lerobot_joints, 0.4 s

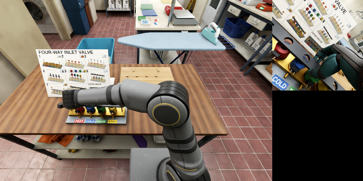R joints -27 27 45 94 -62 64 96, 362 389 980, 2 2 -100, 100 -1 2, 27, tips 13 18 104, 20 58 105, 5 58 105. Torso joints 512. Base. Camera 17 160 1480, 65 0 -76, 1 -100 0
{"j1.pos": -26.8, "j2.pos": 26.8, "j3.pos": 45.3, "j4.pos": 94.5, "j5.pos": -62.5, "j6.pos": 64.0, "j7.pos": 96.2, "grip.pos": 34, "thumb_x.pos": 12.7, "thumb_y.pos": 18.0, "thumb_z.pos": 104.1, "index_x.pos": 20.3, "index_y.pos": 57.9, "index_z.pos": 105.0, "middle_x.pos": 5.0, "middle_y.pos": 58.1, "middle_z.pos": 105.0, "t1.pos": 511.6, "forward.pos": 0.0, "left.pos": 0.0, "turn_left.pos": 0.0}

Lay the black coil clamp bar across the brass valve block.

{"j1.pos": -27.6, "j2.pos": 28.1, "j3.pos": 44.0, "j4.pos": 96.1, "j5.pos": -64.3, "j6.pos": 62.3, "j7.pos": 98.8, "grip.pos": 16, "thumb_x.pos": 14.2, "thumb_y.pos": 30.0, "thumb_z.pos": 101.3, "index_x.pos": 18.9, "index_y.pos": 51.9, "index_z.pos": 104.2, "middle_x.pos": 5.5, "middle_y.pos": 52.1, "middle_z.pos": 103.0, "t1.pos": 511.7, "forward.pos": 0.0, "left.pos": 0.0, "turn_left.pos": 0.0}
